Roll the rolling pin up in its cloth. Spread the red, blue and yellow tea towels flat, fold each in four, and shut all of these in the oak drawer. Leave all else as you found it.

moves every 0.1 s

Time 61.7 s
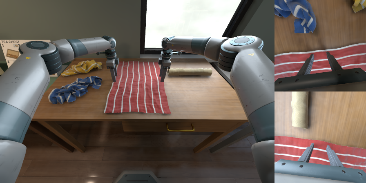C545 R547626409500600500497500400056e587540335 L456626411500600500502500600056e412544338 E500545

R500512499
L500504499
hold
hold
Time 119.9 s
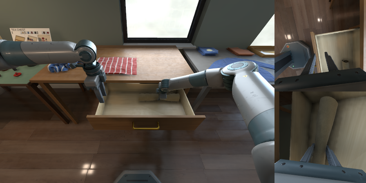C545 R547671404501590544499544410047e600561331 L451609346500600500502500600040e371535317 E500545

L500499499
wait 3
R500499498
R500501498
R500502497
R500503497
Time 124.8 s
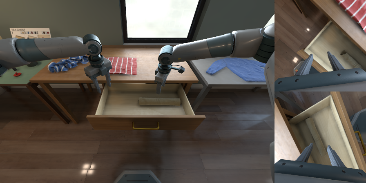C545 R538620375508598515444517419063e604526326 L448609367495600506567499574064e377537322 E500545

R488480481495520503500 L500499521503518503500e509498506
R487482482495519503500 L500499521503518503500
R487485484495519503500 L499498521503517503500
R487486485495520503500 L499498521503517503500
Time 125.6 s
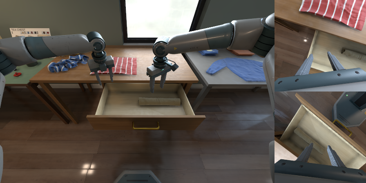C545 R529611366505600503412506454063e599521327 L448609382494599514592500540064e381537325 E500545

R487494491499520502500e491494502 L499499519504517501500
R486494492499520503500e491494502 L499499519504517501500
R486494492499520503500e491496502 L499499519504517501500
R485495494500520503500 L500499519504517501500
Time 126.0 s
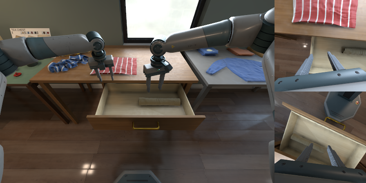C545 R524609363503600501403503476063e596518327 L448609389497598519598499520064e381538325 E500545

R486496494500520502500 L500499519504517501500
R487497495499519502500 L500498518504516501500
R489498496499516502500 L500498514503513501500
R491498498499512502500 L500499510502510500500
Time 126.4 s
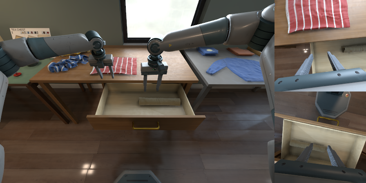C545 R520609362501600500400501498063e594517328 L448609395499597523600500502064e382539325 E500545

L500499505501506500500
R498499499500503500500 L500499502501503500500
hold
hold
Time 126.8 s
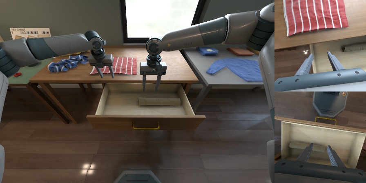C545 R519609362500600500400500502063e593517328 L448609396501597524600500498064e382539325 E500545

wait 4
R501499499
hold
hold
R506505502503500500540
R513511506505500500540
R522520510509500500540
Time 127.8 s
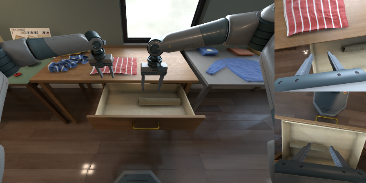C545 R520610363501600502400501502099e594517328 L448609396501597524600500498064e382539325 E500545

R528526513512500500529
R532532515514500500500
R533536516515500500500
R531539517516500500500
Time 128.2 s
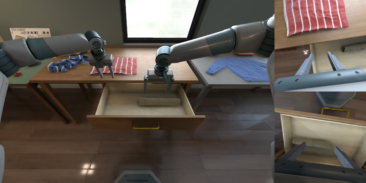C545 R530621368501598517400500502128e602522326 L448609396501597524600500498064e381539325 E500545

R529541517517500500500e520524497
R526543516517500500500e516528499
R523544515516500500500e516535500
R520545513514499500500e519550499
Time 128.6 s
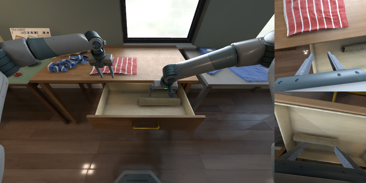C545 R540636374501593536400500502128e609531325 L448609396501597524600500498064e381539325 E500545

R519546511513499500500e520557497
R517547511513500500500e515555497
R515547511513500500500e509551497 Le503501502
R511543512512500500500e504545498
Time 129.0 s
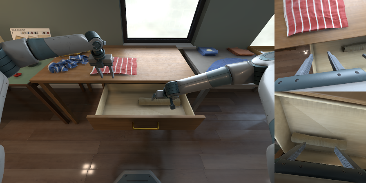C545 R546653378501587549400500502128e614549324 L448609396500597524600500498064e381539325 E500545

R507539512510500500500e500540499
R504532513507500500500e495532501
R501526513e492523503
R500518512
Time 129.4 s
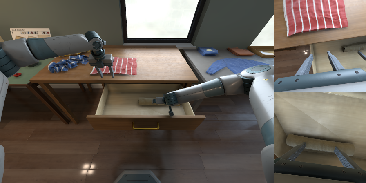C545 R548665383501582557400500502128e614561324 L448609396500597524600500498064e381539325 E500545

R500512509
R500507505
hold
hold
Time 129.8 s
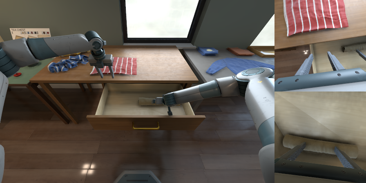C545 R548669386501582557400500502128e612563324 L448609396500597524600500498064e381539325 E500545

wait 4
R499498500
hold
hold
R500499499
hold
hold
R500500499
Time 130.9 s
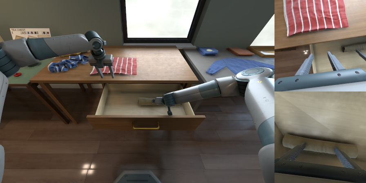C545 R548669386501582557400500502128e612563324 L448609396500597524600500498064e381539325 E500545

R500500500
R500501501
R500502501
R500502501
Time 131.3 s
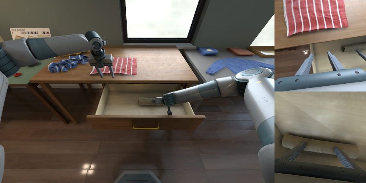C545 R548669386501582557400500502128e612564324 L448609396500597524600500498064e381539325 E500545

R500502501
hold
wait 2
R500500500
R500501502
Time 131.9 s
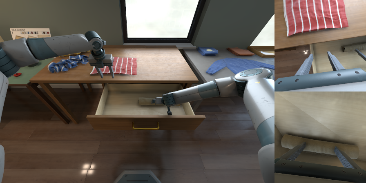C545 R548670387501582557400500502128e612565325 L448609396500597524600500498064e381539325 E500545

R500500506
R500498509
R501496510
R501496512e494495504
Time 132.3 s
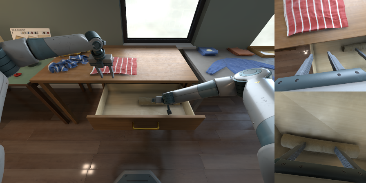C545 R548670389501582557400500501128e611564325 L448609396500597524600500498064e381539325 E500545

R501496512e492496505
R500495512e492496505
R500495512e493498504
R500495513e493498504
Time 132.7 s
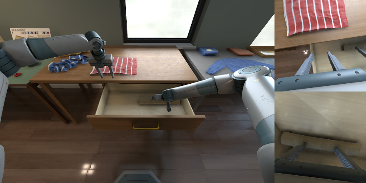C545 R548668394501582557400500502128e610562326 L448609396500597524600500498064e381539325 E500545

R500496513e493497504
R500496513e493497504
R500496512e493498504
R501497512e493498504
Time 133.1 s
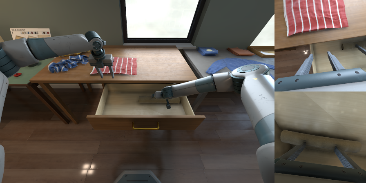C545 R548667398501582557400500502128e608561327 L448609396500597524600500498064e381539325 E500545

R500497512
R500498513
R500499513
R500499513
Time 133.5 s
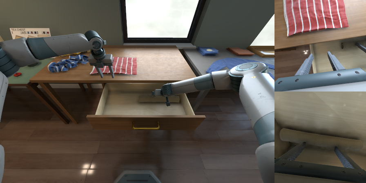C545 R548666403501582557400500502128e606560328 L448608396500597524600500498064e381539325 E500545

R501500513
R501501513
R500501512
R500501511e489502505
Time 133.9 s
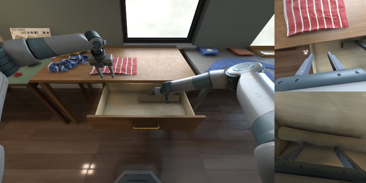C545 R548666408501582557400500502128e604561329 L448608396500597524600500498064e381539325 E500545

R500501509
R500501507
hold
hold
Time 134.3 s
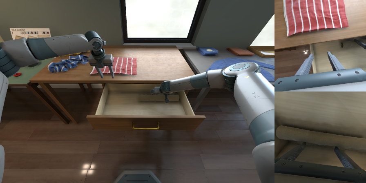C545 R548667410501582557400500502128e602561330 L448609396500597524600500498064e381539325 E500545

hold
hold
hold
hold
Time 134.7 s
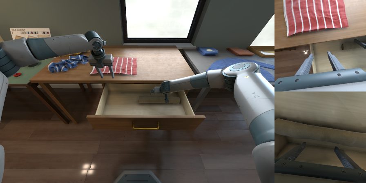C545 R548667410501582557400500502128e602561330 L448609396500597524600500498064e381539325 E500545

R501494499
R501489497
R500482493
R500478488
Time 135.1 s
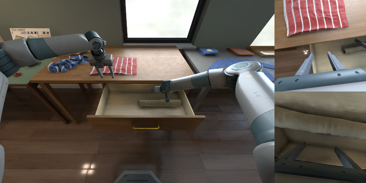C545 R548665410501582557400500502128e603559330 L448609396500597524600500498064e381539325 E500545

R499477481e510484496
R498479476e510485496
R498480473499500500500e510485496 Le503501502
R497482472497500500500e509486496
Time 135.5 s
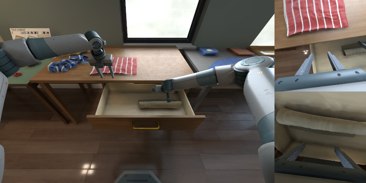C545 R548657403501582557400500502128e607553328 L448609396500597524600500498064e381539325 E500545

R496479473495500500500e505480497 Le503499502
R495479472492500500500
R495478474490500500500
R494479477489500500500
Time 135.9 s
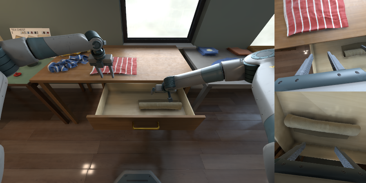C545 R546650394501586551400500502128e610546327 L448609396500597524600500498064e381539325 E500545

R494482481491500500500
R494486485493500500500
hold
R499496496
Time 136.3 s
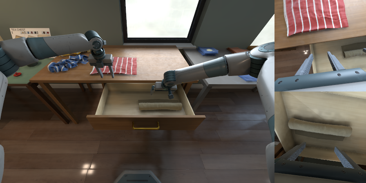C545 R544645388501590543400500502128e609541326 L448608396500597524600500498064e381539325 E500545

R500498498
hold
hold
hold
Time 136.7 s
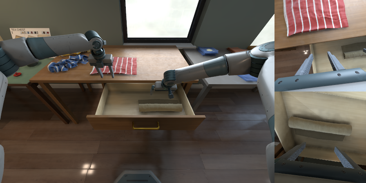C545 R544645388501591542400500502128e609540326 L448609396500597524600500498064e381539325 E500545

R502502494498500500500
R503505487496500500500e500499500
R505510479493500500500e500500500
R506514473491500500500e503504499
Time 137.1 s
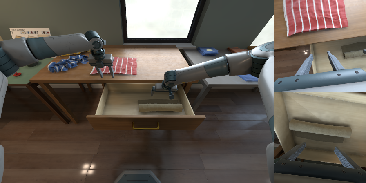C545 R545647385501592539400500502128e610540326 L448609396500597524600500498064e381539325 E500545

R506520470488500500500e507518498
R506525470486500500500e507523498
R505529475486500500500
R503530483488500500500
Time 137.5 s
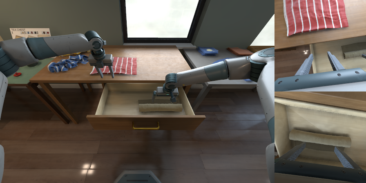C545 R547654375501597524400500502128e612545325 L448608396500597524600500498064e381538325 E500545

R501528490492500500500
R500525495
R500519498
R500514499
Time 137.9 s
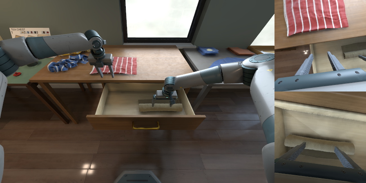C545 R547663373501599517400500502128e610551326 L448608396500597524600500498064e381538325 E500545

R500508499
hold
hold
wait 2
R500500499
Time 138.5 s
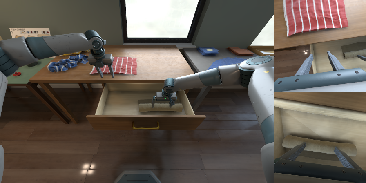C545 R547666373501598517400500502128e610553327 L448608396500597524600500498064e381538325 E500545

R500501499
R500502499
R500503499
R500503500
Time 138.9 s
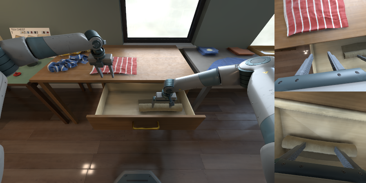C545 R547667373501598517400500502128e609554327 L448608396500597524600500498064e381538325 E500545

R500502500
R500501500
hold
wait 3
R500500499
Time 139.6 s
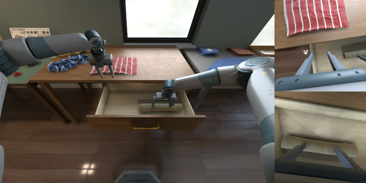C545 R547667373501598517400500502128e609554327 L448608396500597524600500498064e381538325 E500545

R500500500
R500501501
hold
hold
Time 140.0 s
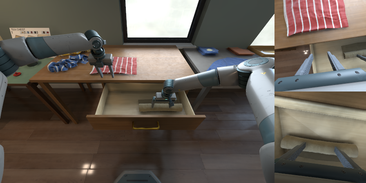C545 R547668373501598517400500502128e609555327 L448608396500597524600500498064e381538325 E500545

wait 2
R501500500
R501501500
R500502501
R500502500
R500503500
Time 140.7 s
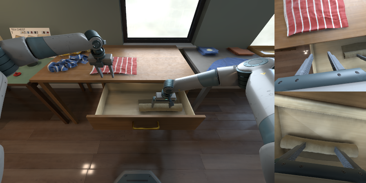C545 R547668374500598518400500501128e609555327 L448608396500597524600500498064e381538325 E500545

hold
hold
hold
R501502501
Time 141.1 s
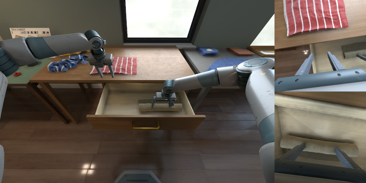C545 R547668374500598518400500501128e609555327 L448608396500597524600500498064e382538326 E500545

R501502504501500500500
R501501508
R501501511502500500500
R500500513504500500500e494501503
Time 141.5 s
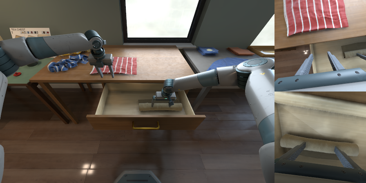C545 R547668377500598519400500501128e609555327 L448608396500597524600500498064e382538325 E500545

R500500515505500500500
R501500516507500500500
R501500516508500500500
R501500514509500499500
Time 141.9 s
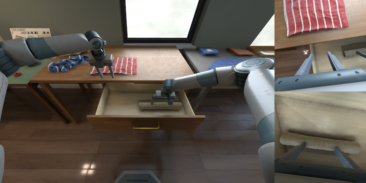C545 R547668383500596527400500501128e608556328 L448609396500597524600500498064e382539326 E500545

R501501512510500499500
R501501511511500500500
R501502510512501500500e501508499
R501502511512501500500e502510498
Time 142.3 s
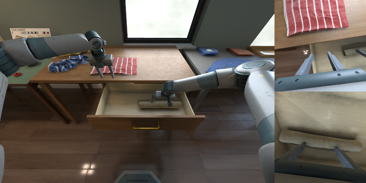C545 R547667387500592538400500501128e609557327 L448609396500597524600500498064e382539326 E500545

R501503511512500500500e500512499
R501504510511500500500e503516497
R501505510511500500500e501517498
R501506510511500500500
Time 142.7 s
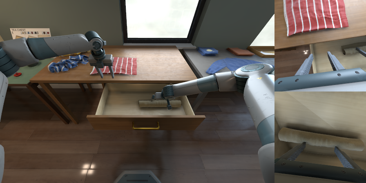C545 R547667391501586551400500501128e610561326 L448609396500597524600500498064e382539326 E500545

R501507510511500500500
R501508510511500500500
R501509510510500500500
R501510511508500500500
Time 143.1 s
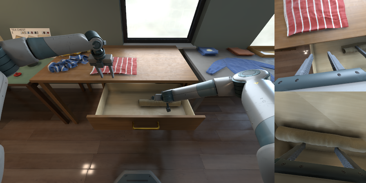C545 R547668396501578562400500501128e611567325 L448609396500597524600500498064e382539326 E500545

R501510512505501500500
R501510512503501500500
R501509512502500500500e491508503
R500509512502500500500e491507503
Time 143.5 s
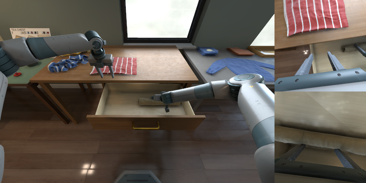C545 R548670400502575566400501502128e609571325 L448609396500597524600500498064e382539325 E500545

R500508512502500501500e491508503
R501508512502500501500e493508502
R501508511502500500500
R501507509502500500500
